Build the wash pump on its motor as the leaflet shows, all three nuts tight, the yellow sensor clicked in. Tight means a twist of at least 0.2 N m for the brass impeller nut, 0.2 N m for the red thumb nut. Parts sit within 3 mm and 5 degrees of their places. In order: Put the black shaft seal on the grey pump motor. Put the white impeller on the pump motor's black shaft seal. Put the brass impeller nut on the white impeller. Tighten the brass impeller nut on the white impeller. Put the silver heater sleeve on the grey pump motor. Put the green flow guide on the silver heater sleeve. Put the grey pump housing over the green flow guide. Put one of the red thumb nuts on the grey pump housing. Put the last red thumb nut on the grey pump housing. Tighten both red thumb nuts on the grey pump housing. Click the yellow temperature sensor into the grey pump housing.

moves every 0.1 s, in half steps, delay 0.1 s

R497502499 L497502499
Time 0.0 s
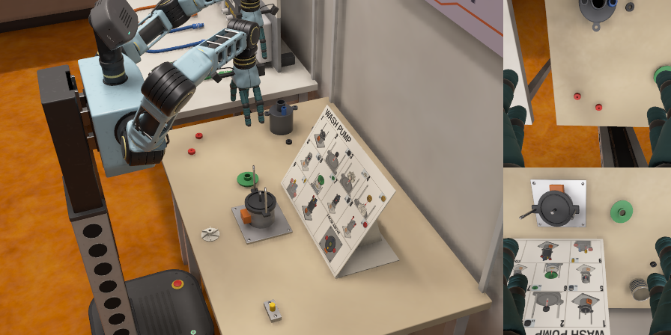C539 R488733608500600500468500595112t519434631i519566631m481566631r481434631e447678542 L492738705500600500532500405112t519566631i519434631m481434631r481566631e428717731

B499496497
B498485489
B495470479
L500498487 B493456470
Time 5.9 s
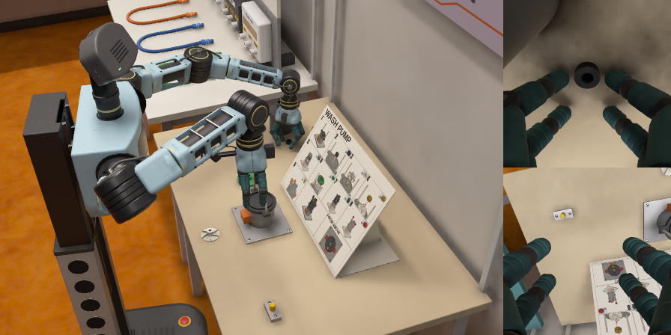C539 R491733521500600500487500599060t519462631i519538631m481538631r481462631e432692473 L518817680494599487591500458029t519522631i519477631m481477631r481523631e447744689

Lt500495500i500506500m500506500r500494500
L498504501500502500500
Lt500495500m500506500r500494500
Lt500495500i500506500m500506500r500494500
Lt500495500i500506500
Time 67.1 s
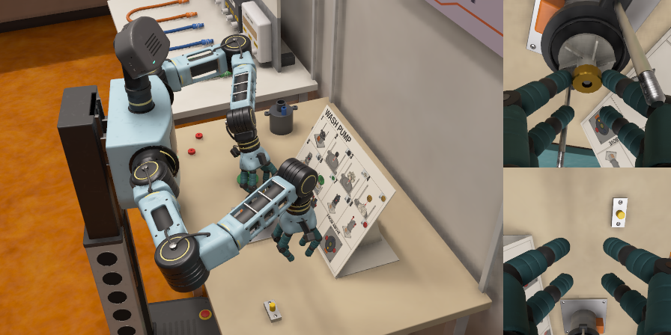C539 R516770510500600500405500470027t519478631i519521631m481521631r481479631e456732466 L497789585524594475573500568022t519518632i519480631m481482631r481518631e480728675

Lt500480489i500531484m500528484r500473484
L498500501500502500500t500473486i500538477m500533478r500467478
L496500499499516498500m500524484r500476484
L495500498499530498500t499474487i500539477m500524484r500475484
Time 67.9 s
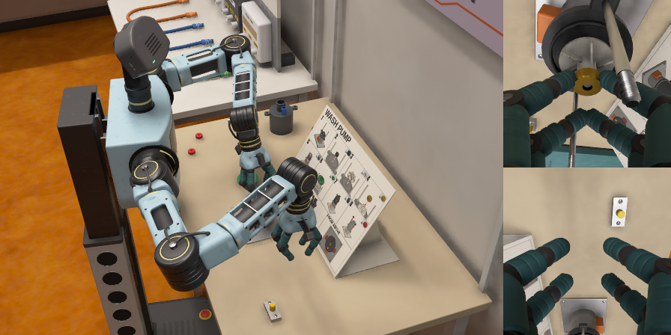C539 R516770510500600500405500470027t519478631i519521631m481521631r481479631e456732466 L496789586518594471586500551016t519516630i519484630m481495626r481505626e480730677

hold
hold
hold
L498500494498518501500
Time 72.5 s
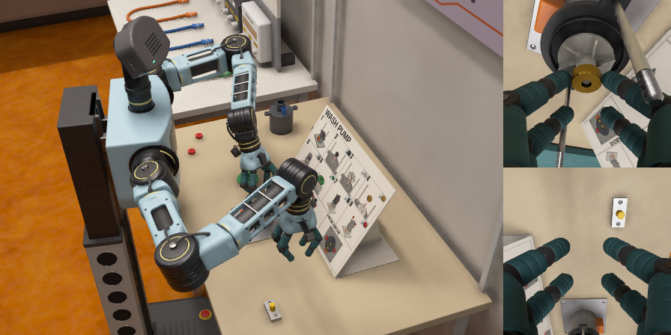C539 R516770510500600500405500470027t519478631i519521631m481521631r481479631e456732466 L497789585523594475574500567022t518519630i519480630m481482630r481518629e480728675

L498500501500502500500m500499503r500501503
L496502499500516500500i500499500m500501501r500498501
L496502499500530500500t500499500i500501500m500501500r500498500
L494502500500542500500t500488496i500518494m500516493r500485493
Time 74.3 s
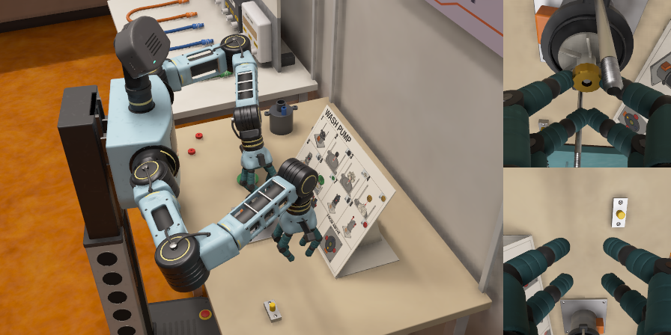C539 R516770510500600500405500470027t519478631i519521631m481521631r481479631e456732466 L496789584514594469591500542018t518517629i519483630m481496627r481505627e479729677

L492498501500546500500
L494498500500532500500
hold
L496500501
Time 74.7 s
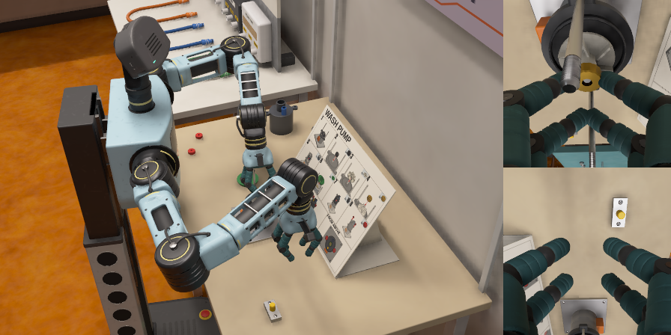C539 R516770510500600500405500470027t519478631i519521631m481521631r481479631e455732466 L495789584506594467598500518017t519516629i519483630m481496627r481505627e479731678

hold
hold
L494500502499518498500
L492500501499534498500
L492500501500546500500
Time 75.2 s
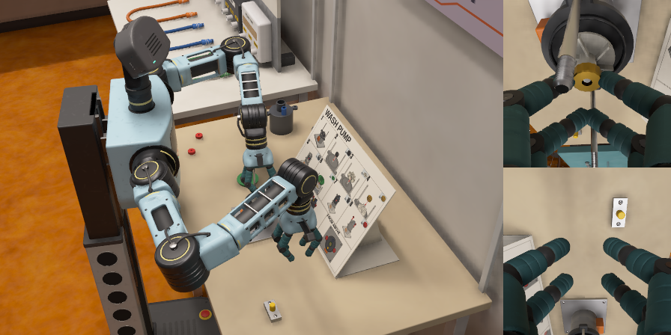C539 R516770510500600500405500470027t519478631i519521631m481521631r481479631e455732466 L495789584505594466599500515017t519516629i519483630m481496627r481505627e479731678

L492500501500548500500
L494500500500534500500
hold
hold
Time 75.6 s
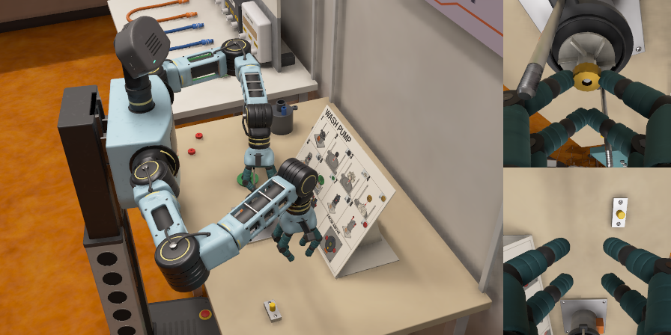C539 R516770510500600500405500470027t519478631i519521631m481521631r481479631e455732466 L494789584496594466599500490018t519516629i519483631m481496627r481505627e479733678

hold
Lt499481493i501532483m500522486r500478487
Lt500494498i500512496m500508496r500492496
Lt500501500i500499500m500499500r500501500
Lt500503500i500497500m500497500r500503500
Lt500504500i500495500m500496500r500504500
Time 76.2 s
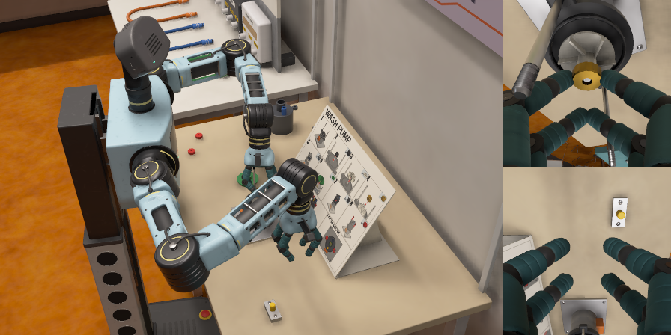C539 R516770510500600500405500470027t519478631i519521631m481521631r481479631e455732466 L494789584496594466599500488021t520518630i519481631m481494628r481507627e480733677

L496502501500502500500
Li500498500
Lt499500500m500491501r500508501
L499498503t499500501m500489503r500510503
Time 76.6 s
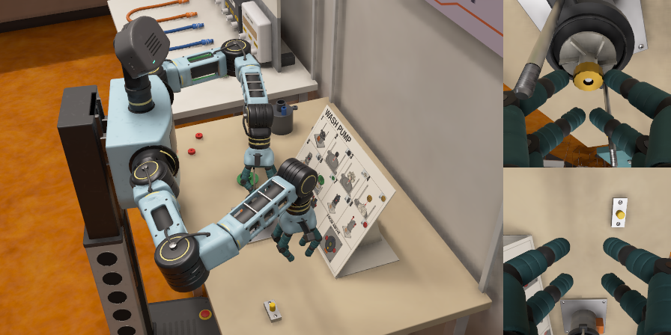C539 R516770510500600500405500470027t519478631i519521631m481521631r481479631e456732466 L494789584495594466599500487029t520522630i519477631m481491628r481510627e480733677

L498484501t499501501m500489503r500510503
L499462503t499506501i500495500m500488502r500512502
L498430507502498499500t500518501i500483500m500478501r500521501
L496404520506494498500t500520501i500480500m500477501r500523501
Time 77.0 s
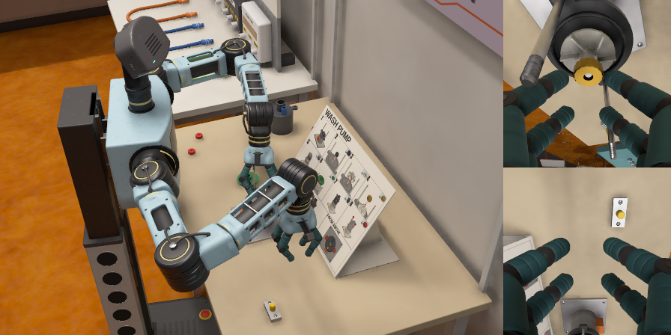C539 R516770510500600500405500470027t519478631i519521631m481521631r481479631e456732466 L494786584495594466599500487031t519524631i519476631m481479631r481521630e479732677

L496402550508490499500t500515500m500483500
L498416585510488499500
L506448614511488501500
L515476630511486501500e438488583
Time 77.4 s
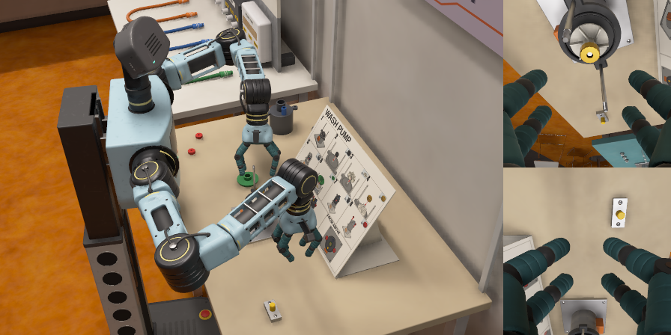C539 R516770509500600500405500470027t519478631i519521631m481521631r481479631e456732466 L494770591498595469600499492070t519543631i519458631m481458631r481543631e476724682

L525502635511486502500
L534518634513486502500
L542530629513488502500
L550536627513486500500
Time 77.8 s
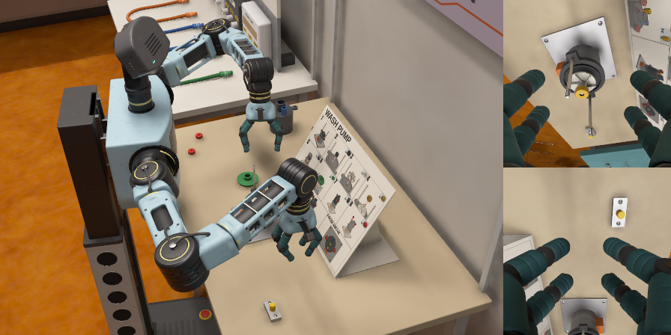C539 R516770510500600500405500470027t519478631i519521631m481521631r481479631e456732466 L498768613500597475600500500071t519544631i519457631m481456631r481544631e465724696

L557542622513486500500
L563544620513486500500
L568548616513486502500
L571550613513486502500
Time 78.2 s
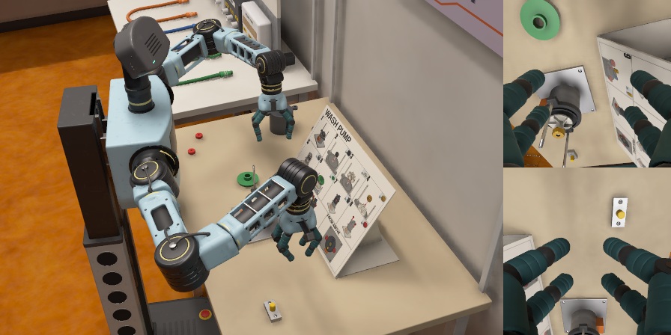C539 R516770510500600500405500470027t519478631i519521631m481521631r481479631e456732466 L507774635501598481600500508071t519544631i519457631m481456631r481544631e458728703

L574550610513486500500
L578550609513486500500e507504495
L581548607513486500500e519504487
L583546605513486500500
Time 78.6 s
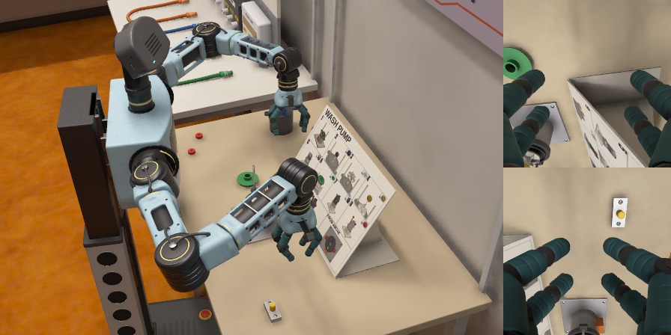C539 R516770510500600500405500470027t519478631i519521631m481521631r481479631e456732466 L520782653501599487599501515071t519544631i519456631m481456631r481544631e457731704

L583544605515486499500
L583542605515486499500
L578538604513486500500
L570534599513488500500
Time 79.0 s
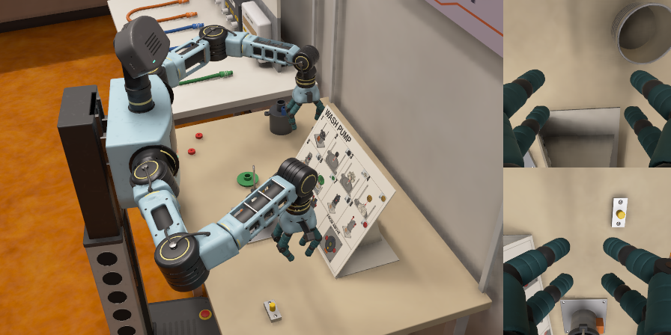C539 R516770510500600500405500470027t519478631i519521631m481521631r481479631e455732466 L535789671500600494597501523071t519544631i519456631m481456631r481544631e462732700

L553524581511490501500
L535516558508492499500
L518508534
hold
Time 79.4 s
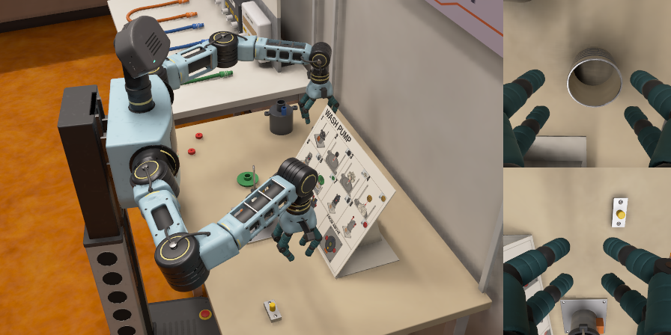C539 R516770510500600500405500470027t519478631i519521631m481521631r481479631e455732466 L545793686499600498596501530071t519544631i519456631m481456631r481544631e469734693

hold
hold
L498502501
hold
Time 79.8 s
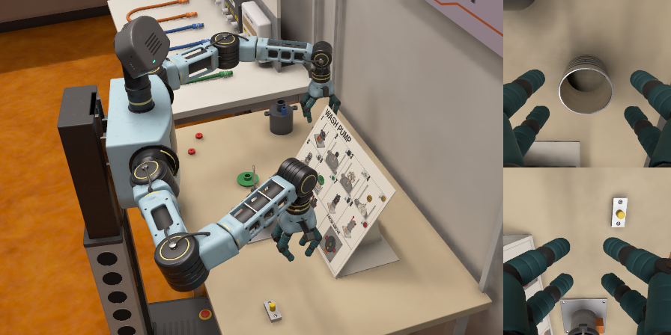C539 R516770510500600500405500470027t519478631i519521631m481521631r481479631e455732466 L546794688500600500595500530071t519544631i519456631m481456631r481544631e470735692

hold
L498502501
L499504498
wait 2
L498500501
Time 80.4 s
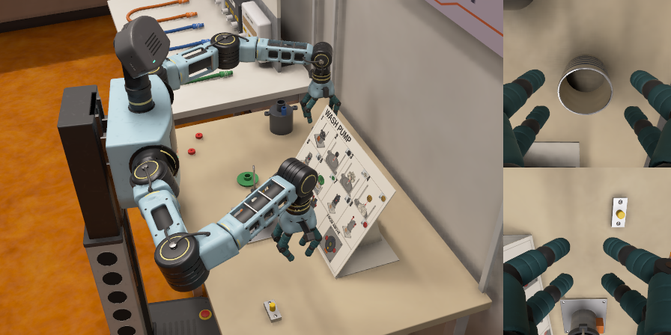C539 R516770510500600500405500470027t519478631i519521631m481521631r481479631e455732466 L547794688500600500595500530071t519544631i519456631m481456631r481544631e470735692

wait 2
L499516490
L501530478
L503544472
L505550471
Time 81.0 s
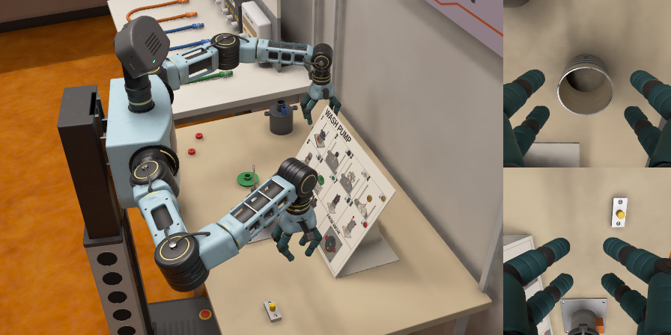C539 R516770510500600500405500470027t519478631i519521631m481521631r481479631e455732466 L547796686500600500595500530071t519544631i519456631m481456631r481544631e471735691

L502550480
L501546489
L499540496
L498536501
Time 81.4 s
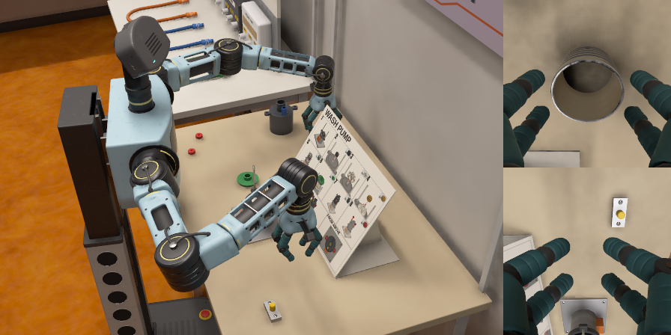C539 R516770510500600500405500470027t519478631i519521631m481521631r481479631e455732466 L548804682500600500595500530071t519544631i519456631m481456631r481544631e472739689

L498524501
L498512501
hold
hold
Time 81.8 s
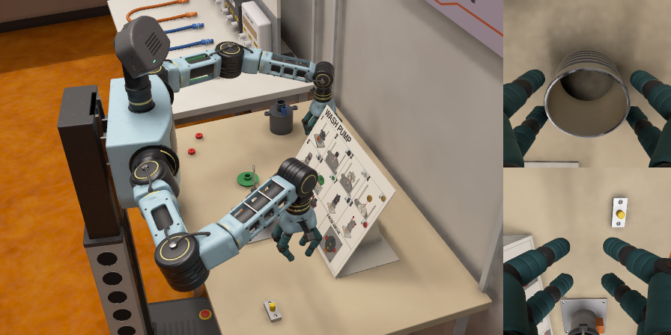C539 R516770510500600500405500470027t519478631i519521631m481521631r481479631e455732466 L548809682500600500595500530071t519544631i519456631m481456631r481544631e472741689

hold
Lt500496500i500504500m500505500r500496500
L498502501500502500500
Lt500496500i500505500m500505500r500496500
Lt500495500i500505500m500505500r500496500
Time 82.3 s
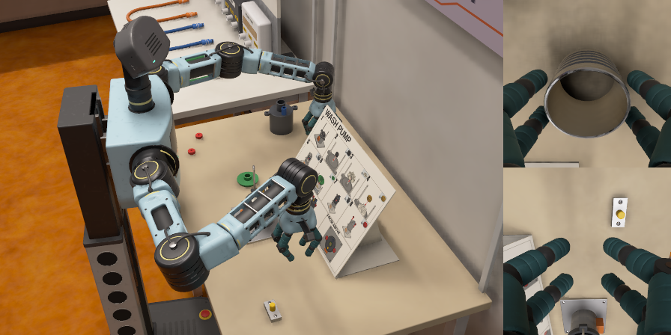C539 R516770510500600500405500470027t519478631i519521631m481521631r481479631e455732466 L548809682500600500595500530065t519541631i519459631m481460631r481541631e472741689

Lt500495500i500505500m500505500r500495500
Lt500495500i500505500m500505500
Lt500500499i500505500m500499500r500495500
Lt500496499i500506499m500506499r500494499
Lt500489499i500515498m500517498r500485498
L498498501t500483497i500525494m500526494r500476494
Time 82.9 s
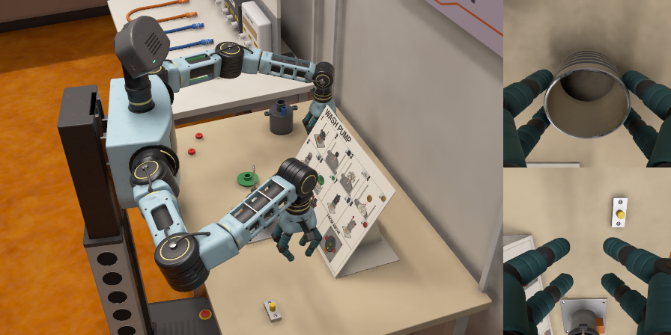C539 R516770510500600500405500470027t519478631i519521631m481521631r481479631e455732466 L548809682500600500596500530056t519536631i519464631m481463631r481537631e472741689

L498488501t500483497i500526494m500527494r500474494
L498476501502498499500
L497460499
L497450499
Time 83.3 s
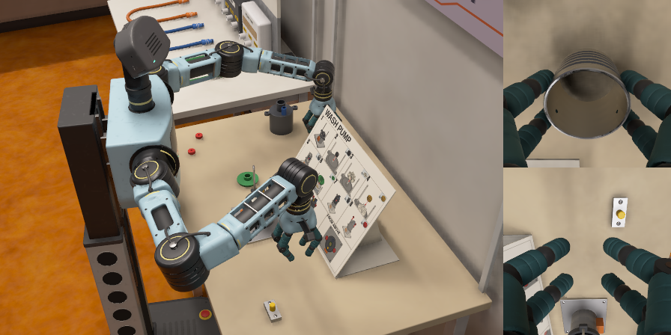C539 R516770510500600500405500470027t519478631i519521631m481521631r481479631e455732466 L548807682500600500595500530053t519535631i519465631m481465631r481535631e472740689

L498452501
L498462501
hold
hold
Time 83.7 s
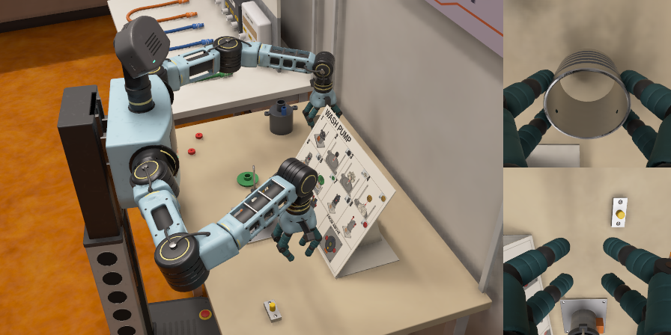C539 R516770510500600500405500470027t519478631i519521631m481521631r481479631e455732466 L548799682500600501595500530053t519535631i519465631m481465631r481535631e472737690

L497498499
hold
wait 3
L489496487
L478488472
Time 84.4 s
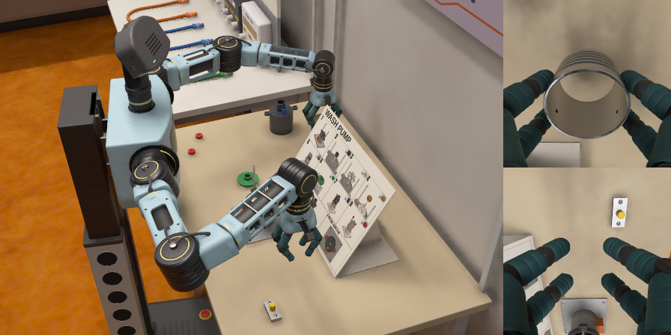C539 R516770510500600500405500470027t519478631i519521631m481521631r481479631e455732466 L548798682500600501595500530053t519535631i519465631m481465631r481535631e472736690

L459476449
L442466431
L426458415498500501500
L416454410e465474533
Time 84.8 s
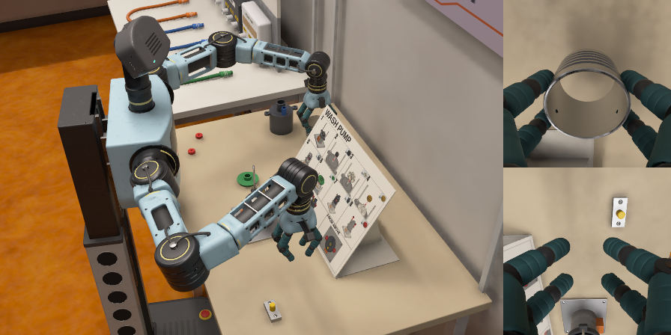C539 R516770510500600500405500470027t519478631i519521631m481521631r481479631e455732466 L541794673501600501595499530053t519535631i519465631m481465631r481535631e468735694

L412450410e472470524
L412448410
L414446409
L416444409
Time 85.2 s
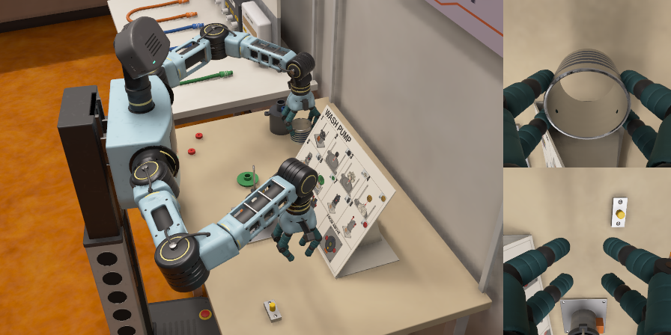C539 R516770510500600500405500470027t519478631i519521631m481521631r481479631e456732466 L527785658501600501595498530053t519535631i519465631m481465631r481535631e463730699

L417444408
L421444405
L424444402
L427446398
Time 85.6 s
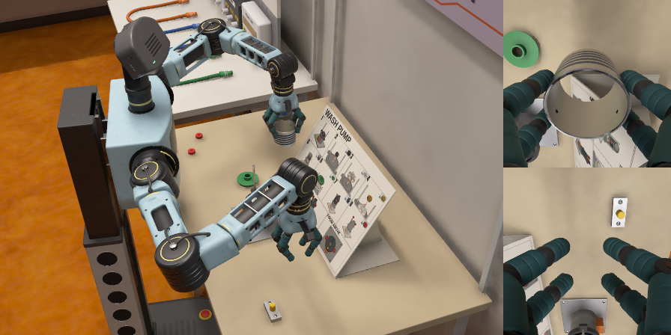C539 R516770510500600500405500470027t519478631i519521631m481521631r481479631e456732466 L513776641501600501595499530053t519535631i519465631m481465631r481535631e462726699

L432446394
L438448393
L444450386
L449456382e545458423
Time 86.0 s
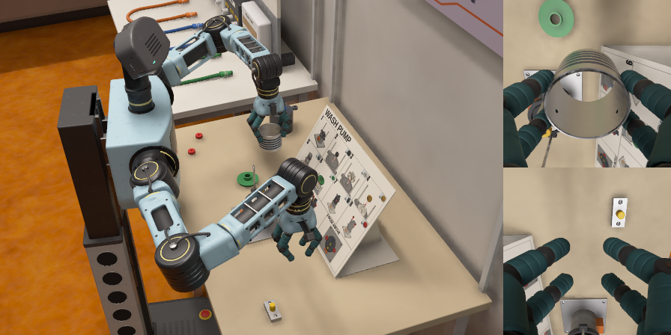C539 R516770510500600500405500470027t519478631i519521631m481521631r481479631e456732466 L502766623501600501595499530053t519535631i519465631m481465631r481535631e467720693

L458462377e546458412
L465474375
L476496375
L485522384
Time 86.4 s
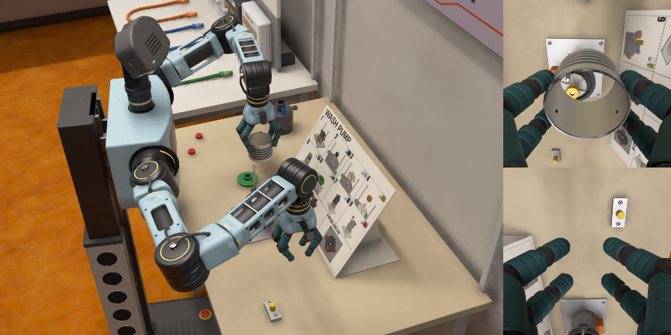C539 R516770510500600500405500470027t519478631i519521631m481521631r481479631e456732466 L495760603500600501595499530053t519535631i519465631m481465631r481535631e475714678

L492552416
L498576450
L499590479
L498592494
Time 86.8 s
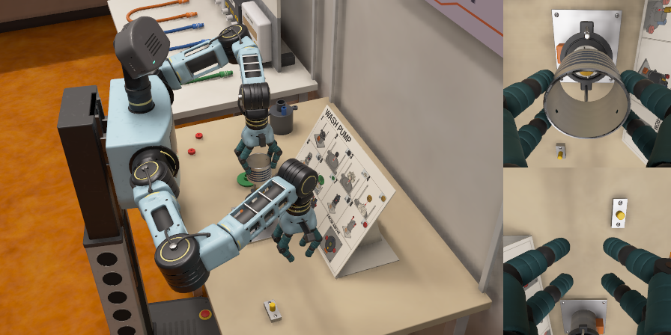C539 R516770509500600500405500470027t519478631i519521631m481521631r481479631e456732466 L494769589500600501595500530053t519535631i519465631m481465631r481535631e481715664

L497578499
L496560501
L496534501
hold
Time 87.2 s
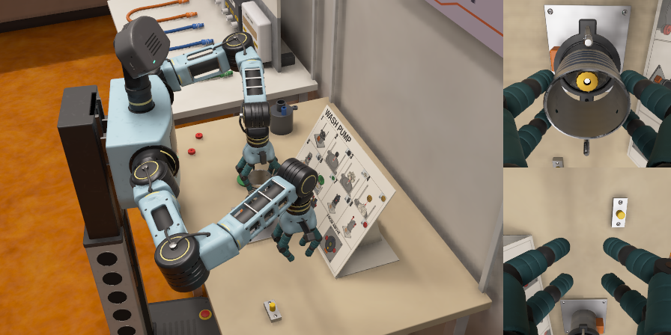C539 R516770510500600500405500470027t519478631i519521631m481521631r481479631e456732466 L494782588500600501595500530053t519535631i519465631m481465631r481535631e483721663

hold
hold
L498512501
L500522500
L498528501
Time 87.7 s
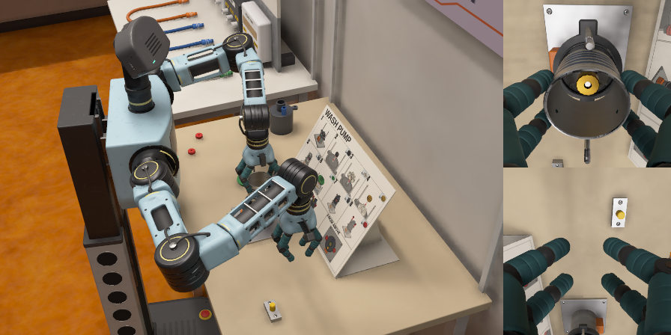C539 R516770510500600500405500470027t519478631i519521631m481521631r481479631e455732466 L494783588500600500595500530053t519535631i519465631m481465631r481535631e483722663

L498526501
L496522501
L498518501i501525494m501526494r501476495
L499512503
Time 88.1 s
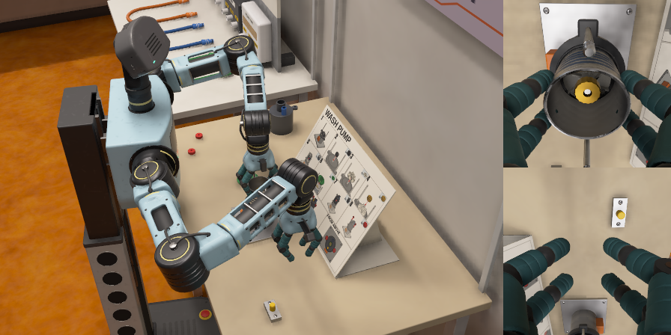C539 R516770510500600500405500470027t519478631i519521631m481521631r481479631e456732466 L494788588500600500595500530053t519535631i519465631m481465631r481535631e484724663

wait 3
L498502501t500492499i501513498m501513498r501487498
Lt500499500i500499500m500499500r500499500
Lt500502500i500498500m500498500r500502500
L496502501t500504500i500496500m500496500r500504500
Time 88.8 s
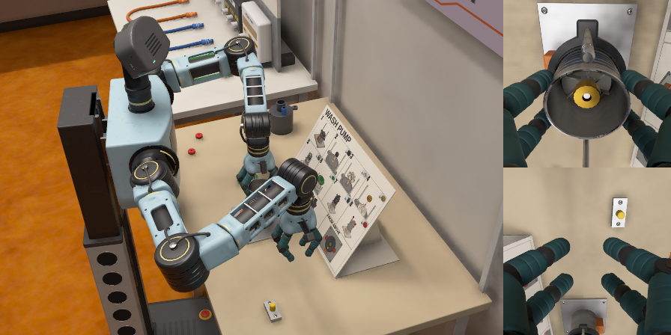C539 R516770510500600500405500470027t519478631i519521631m481521631r481479631e456732466 L495789588500600500595500530055t519535631i519464631m481464631r481536631e484724663

Lt500509500i500492500m500493500r500508500
Lt499508500m500493500r500509500
Lt499505500i500495500m500496500r500505500
Lt500501500r500501500
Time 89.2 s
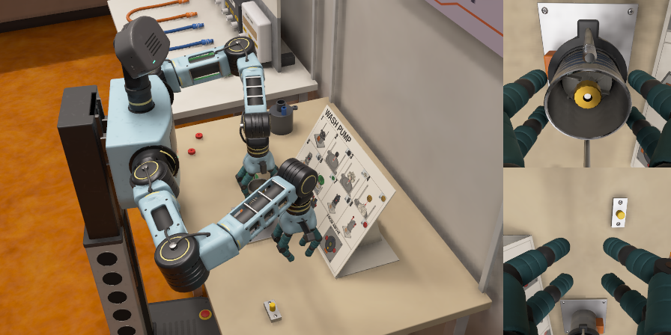C539 R516770510500600500405500470027t519478631i519521631m481521631r481479631e456732466 L494789588500600500595500530070t519543631i519457631m481457631r481543631e484724663

L499492503
L498476501
L498456505
L496438512
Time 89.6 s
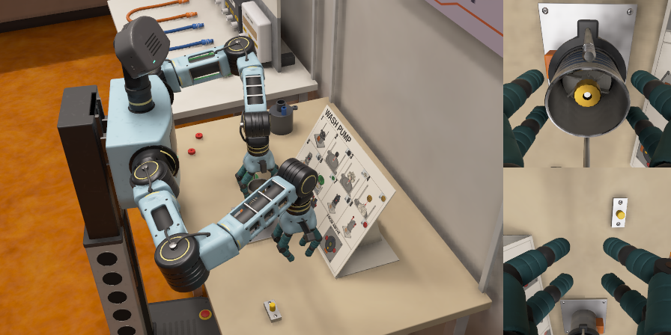C539 R516770510500600500405500470027t519478631i519521631m481521631r481479631e456732466 L495788588500600500595500530073t519545631i519456631m481456631r481545631e484724663

L491444535
L483464567
L477498599
L473524617
